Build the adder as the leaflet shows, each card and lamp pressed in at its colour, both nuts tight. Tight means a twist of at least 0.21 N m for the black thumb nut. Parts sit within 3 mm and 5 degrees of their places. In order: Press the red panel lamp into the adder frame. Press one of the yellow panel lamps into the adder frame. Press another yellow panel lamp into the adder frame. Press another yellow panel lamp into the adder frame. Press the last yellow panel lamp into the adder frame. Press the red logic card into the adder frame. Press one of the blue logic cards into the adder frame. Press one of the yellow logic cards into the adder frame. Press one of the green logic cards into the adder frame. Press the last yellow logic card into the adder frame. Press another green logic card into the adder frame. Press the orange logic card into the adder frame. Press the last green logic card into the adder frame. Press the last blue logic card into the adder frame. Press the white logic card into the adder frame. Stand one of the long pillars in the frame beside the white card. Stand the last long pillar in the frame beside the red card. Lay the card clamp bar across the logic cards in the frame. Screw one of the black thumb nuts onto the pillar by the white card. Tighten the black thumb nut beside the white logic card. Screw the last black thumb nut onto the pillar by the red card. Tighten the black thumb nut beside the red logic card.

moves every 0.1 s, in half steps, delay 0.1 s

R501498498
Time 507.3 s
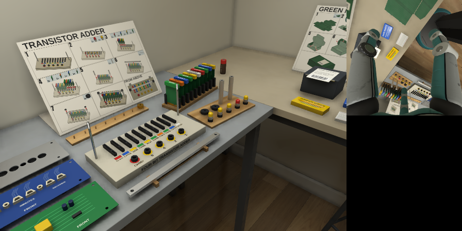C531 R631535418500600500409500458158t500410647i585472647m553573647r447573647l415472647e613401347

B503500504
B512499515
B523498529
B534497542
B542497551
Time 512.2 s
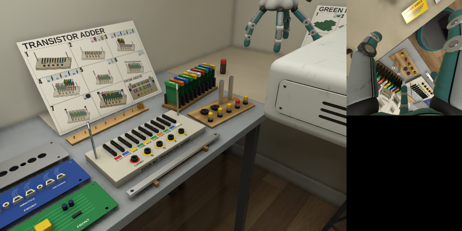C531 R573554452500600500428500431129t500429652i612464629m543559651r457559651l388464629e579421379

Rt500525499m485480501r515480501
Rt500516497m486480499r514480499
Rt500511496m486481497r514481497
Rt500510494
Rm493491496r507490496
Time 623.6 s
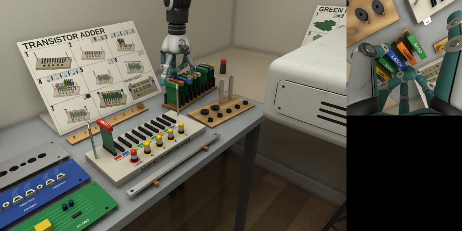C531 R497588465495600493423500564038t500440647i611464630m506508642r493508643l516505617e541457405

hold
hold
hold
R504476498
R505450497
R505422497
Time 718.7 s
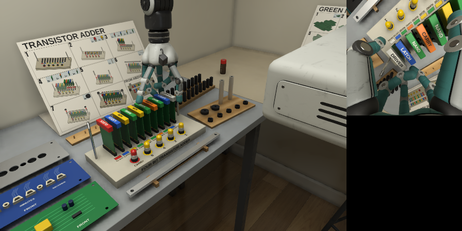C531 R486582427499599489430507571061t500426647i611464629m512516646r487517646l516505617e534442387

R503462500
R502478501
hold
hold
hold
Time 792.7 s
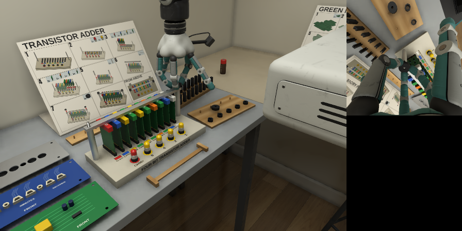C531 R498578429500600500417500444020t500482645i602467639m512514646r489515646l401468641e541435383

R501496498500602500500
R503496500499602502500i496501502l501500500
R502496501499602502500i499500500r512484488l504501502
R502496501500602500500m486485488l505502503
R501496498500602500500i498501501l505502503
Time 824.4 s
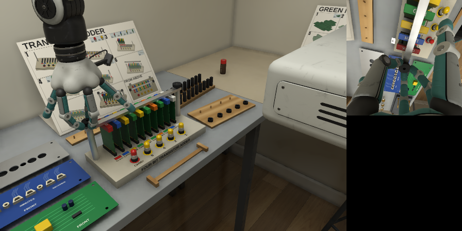C531 R445578377500600500490500401021t500482646i600468640m512514647r489515646l400468640e515444358

R501496498502608501500t500522486i497501502m484483486r513484488l504501502
R503496500502608501500i495502503l506502503
R502496501500608500500
R502496501499608502500i497501501l506502503
R502496501500608503500i498501501l505502502
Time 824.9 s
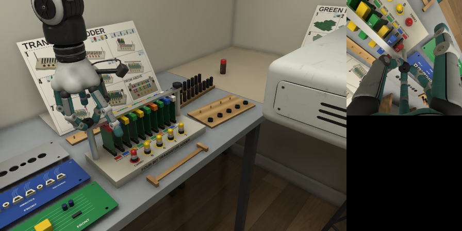C531 R445578377500600500411500454020t500482646i594470643m512514647r489515646l407470643e515444358

R500496500502608501500i498501501
R500496500500608500500t500522485i497501502
R502496501499608502500
R502496501499608502500
R502496501500608500500
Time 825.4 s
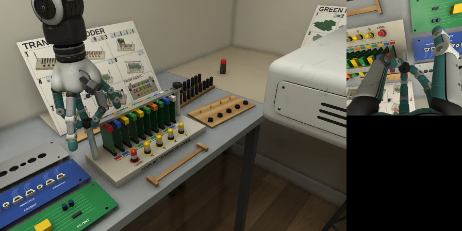C531 R445578377500600500413500550020t500482646i591471645m512514647r489515646l411471645e515444358

R502496501500608500500i501500499m484484487
R502494501502608501500
R502494501502608501500
R502496501502608501500i499500500r514485488
R502494501499608502500
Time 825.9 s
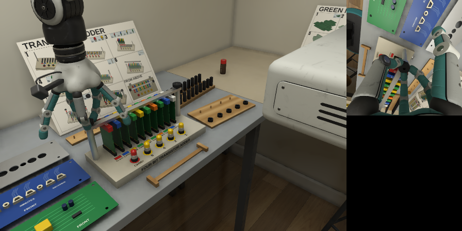C531 R445578377500600501494499600020t500483646i591471644m511514647r489515646l411471645e515444357

R502494501499608502500
R502496501500610500500
R503494500502608501500
R503494500502608501500
R503494500499608502500
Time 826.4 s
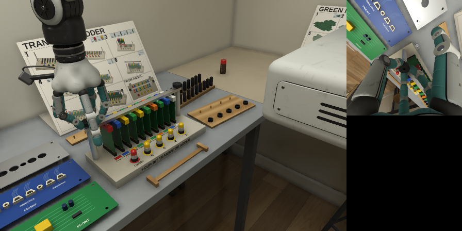C531 R445578377500600501580500559020t500483645i590471645m511515647r489515646l411471645e515444358

R502494501499608502500
R503494500500592500500
R503494500500552500500
hold
Rt500517489i498500501m486486489r513488490l501500501
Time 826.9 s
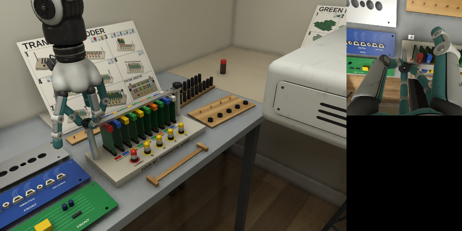C531 R445578377500600500600500491020t500483645i590471645m511515647r489515646l411471645e515444358

Rt500515491m487488491r511490492
Ri499500500
Rl499500500
R503492500
hold
R503492500t500516490m486487490r512489491
Rt500518489m485485488r513487490
Rt500520487m484484486r515485488
Rt500518488m486485488r513487489
R503492500502498501500t500508496m494494496r506494496
R503492500502496501500t500499500m500501500r500501500
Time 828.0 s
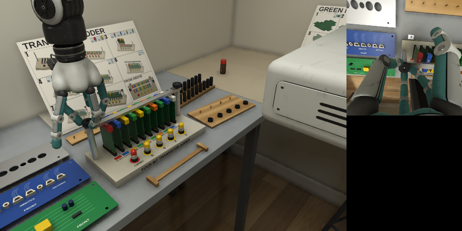C531 R445578377500600500600500492021t500483646i589471645m511515647r489515646l410471645e516444358

R503492500500492500500r500501500
R503494500500486500500t500499500m500501500r500501500
R504498501500456500500m500500499r500500499
R503500500500420500500t500498499i502500499m501501499r499501499l498499499
R503498500500398500500t500495499m503503499r498504499
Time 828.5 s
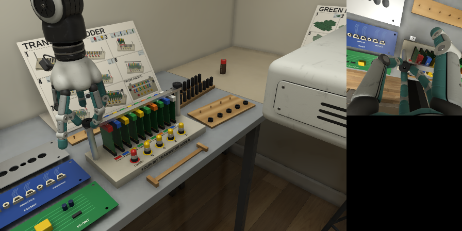C531 R444577377500600501597500525026t500480646i589471645m512517647r487517647l410471645e516444357

R503498500500392500500
R504498501500392500500t500498500r499502500
R504498501500392500500t500499501i510496495m501502500l489497494
R503498500500392500500i512496493m500501500l487496492
R503498500501392498500t500499501i516495490l487496492
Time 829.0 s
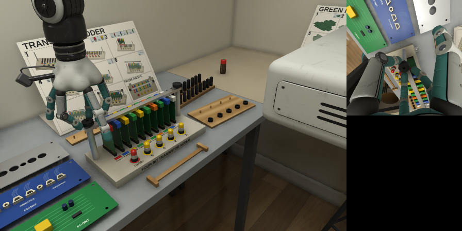C531 R445577377499600501532500595034t500476646i597468641m515521647r485520646l401468640e516443358

R503498500501392498500i512496491l490497493
R503498500498392499500i509497493l491497493
R503498500498392499500i507498494
R503498500500392500500
R503498500500392500500i503499497l497499497
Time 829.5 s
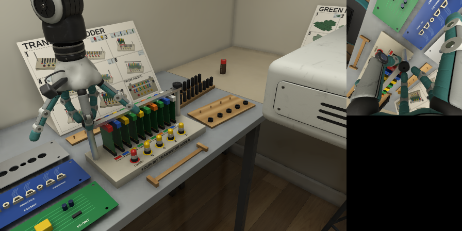C531 R445578377500600500438500579034t500475646i611464630m515521647r485520646l389464631e516444358

R503496500500392500500
R502498501500392500500
R503498500500392500500
R503498500500392500500
R503496500500392500500
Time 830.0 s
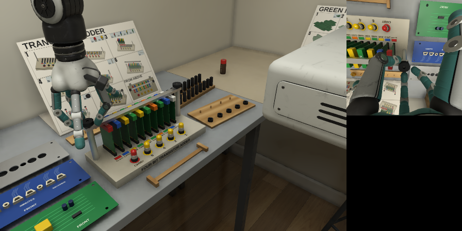C531 R445577377500600500400500491034t500475646i612464629m515521647r485520646l388464629e516444358

R503498500500392500500i500500501
R503498500500392500500
R503498500500392500500i500500501
R503496500500392500500
R503498500500394500500
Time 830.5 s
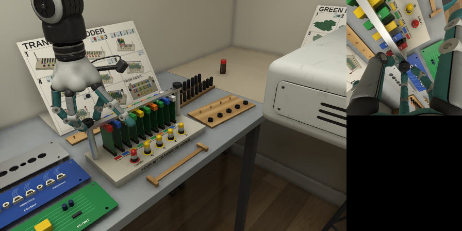C531 R445577377500600500454500411034t500475646i612464630m515521647r485520646l387464629e516444358

R503498500500394500500i501500499
R503498500500392500500
R503496500502392501500i502499498
R503498500502392501500
R504498501500392500500
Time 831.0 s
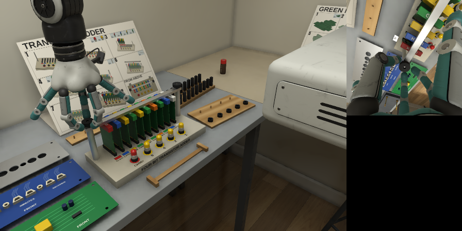C531 R444577377500600501539501408034t500475646i612464630m515521647r485520646l387464629e516444358

R504498501500392500500i501500499
R502498501500412500500
R503498500500454500500
R503498500500486500500
hold
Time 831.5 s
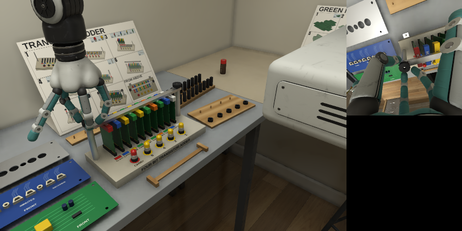C531 R445578377500600500590500456034t500475646i613464629m515521647r485520646l387464629e516444358

hold
hold
hold
R503500500
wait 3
R504498501500502500500t500503500m498497500r501498500
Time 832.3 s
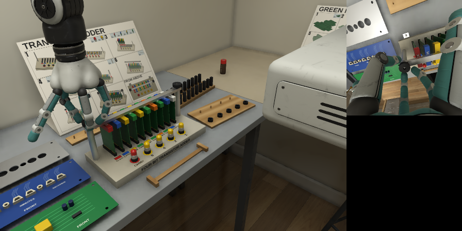C531 R445578377500600500590500456034t500475646i613463629m515521647r485520646l387464629e516444358

R504500501500506500500t500504500m497496500r502497500
R503500500500510500500t500505500m497496500r502497500
R503498500500518500500t500505500m497496500r503497500
R503498500500550500500t500505500m497496500r503497500
R503498500499586502500t500499500m497495500r503496500
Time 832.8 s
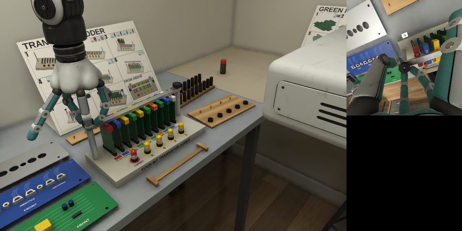C531 R445578377500600500584500445026t500480647i613464629m512517647r488518647l387464629e515444358

R503498500499604502500t500508496i498500502m496494496r503494497l502500501
R503498500500608500500t500516490i495501505m490488491r507487492l506501505
R500498500500608500500t500524484i494502505m485484486r511482487l506502505
R500496500500608500500t500523485i494502505m486485487l506502505
R502494501500608500500i494502505m485485487l506502505
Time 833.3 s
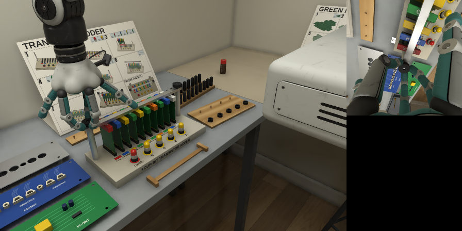C531 R445578377500600500494500400020t500483645i607465634m512514646r490516646l393465634e515444358

R500494500500608500500i494502505l506502505
R500494500502608501500i494502505l506502504
R500494500502608501500t500522486i494502504l506502504
R502494501500608500500l506502504
R502494501500608500500i498501501m484485487l507502504
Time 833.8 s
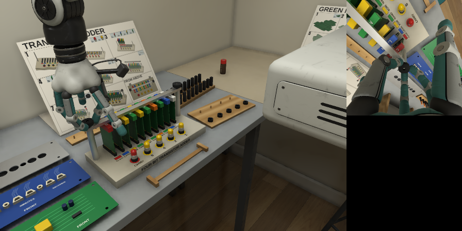C531 R445578377500600500418500442020t500483645i600468640m512514646r489516646l401468640e515444358

R502494501500608500500i496501502r511482488l507502504
R502494501502608501500i495502503
R502494501502608501500l504501502
R502494501502608501500i495501502l503501501
R502494501499608502500
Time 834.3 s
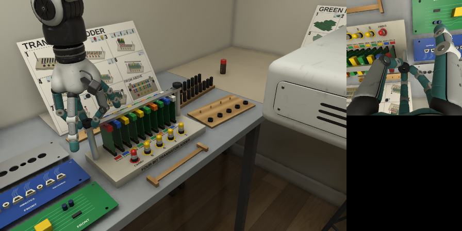C531 R445578377500600500411500546020t500483645i594470643m511514646r489515646l409470644e515444358

R502494501499608502500
R503494503500608500500i497501501m485485488l501501500
R503494503500606500500
R503494503500606500500
R504494501500608500500
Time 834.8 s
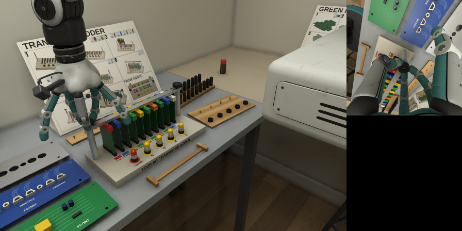C531 R444578377500600500489500599020t500482646i589471645m511514646r489515646l411471645e515444358

R504494501500608500500
R504494501502608501500
R504494501502608501500m484486487r512483487
R503494500500608500500
R503494500500608500500
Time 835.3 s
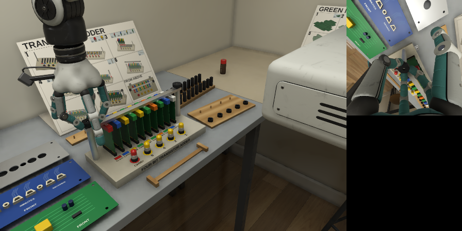C531 R444579377500600500577500563020t500483645i589471645m510514646r488515646l411471645e515444358

R503494500500608500500
R504494498500608500500
R504494498500580500500
R504494498500538500500
hold
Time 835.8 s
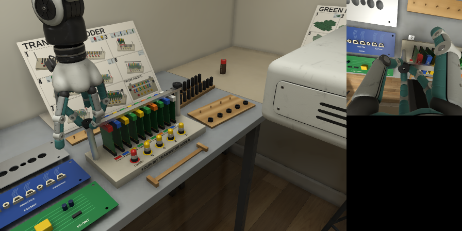C531 R445579377500600500600500493020t500483645i589471645m510514646r488515646l411471645e515444358

Rt500521487r514483487
Rt500520488m486486489r513484488
Rt500510495m493493495r507492495
R501494498500494500500t500500499m499500500r499500500
R501494498500490500500t500499500m500501500
R503496500500488500500r499500500
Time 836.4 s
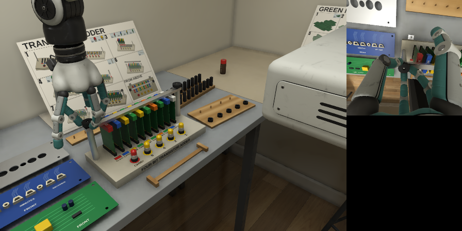C531 R445578377500600500600500494023t500481646i589471645m511515647r487516647l411471645e515444358

R503496500499462502500t500500499m500500499r500500499
R503498500499426502500t500499499i503499499m501501499r500501499l497499499
R503498500500400500500t500496499m503503499r499504499
R503498500500392500500t500496500m503503499r499504500
R503498500500392500500r499502500
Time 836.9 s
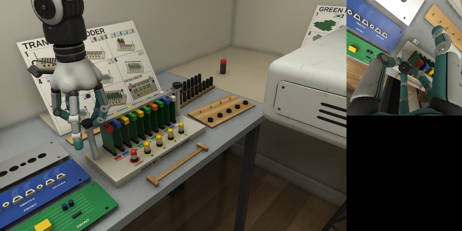C531 R445578377500600500581500559030t500477645i592470644m513519646r486519646l409471644e515444358

R503498500500394500500t500499501i509497495l491497495
R503498500500392500500t500499501i513496492m501501501l487496492
R503498500500392500500i513496492r500500501l487496492
R504498501499392502500i512496491l488496491
R504496501499392502500i509497493l491497493
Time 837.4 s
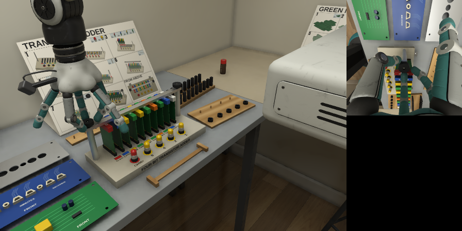C531 R445578377500600500495500600034t500476646i607465635m515521647r485520647l395466636e515444358

R503496500500392500500l493497494
R503498500500392500500i503499497l495498496
R503500500500392500500
R503498500500394500500i502500498
R503498500500394500500
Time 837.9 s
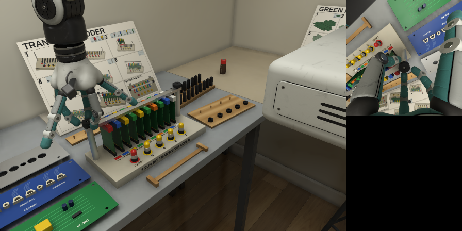C531 R445578377500600500419500559034t500475646i612464630m515521647r485520647l387463629e515444358

R503496500500392500500i501500499
R502498501500392500500
R503498500500392500500
R503498500500392500500
R503496500500392500500
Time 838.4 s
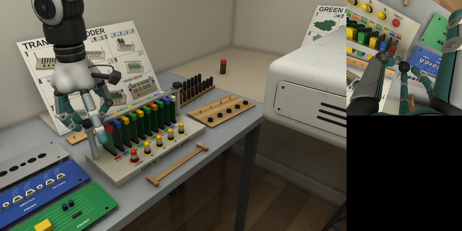C531 R445578377500600500410500456034t500475646i613464629m515521647r485520647l387463629e515444358

R503496500500392500500
R503498500500392500500
R503498500500392500500
R503498500499394502500
R503498500499394502500
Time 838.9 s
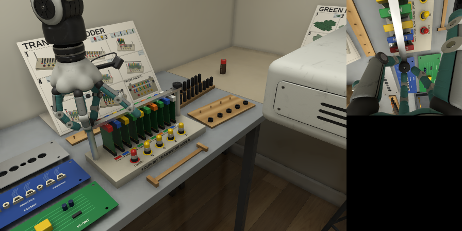C531 R445578377500600500488500401034t500475646i613464629m515521647r485520647l387463629e515444358

R503498500500392500500
R503498500502392501500
R503498500500392500500
R504496501500392500500
R502498501500406500500
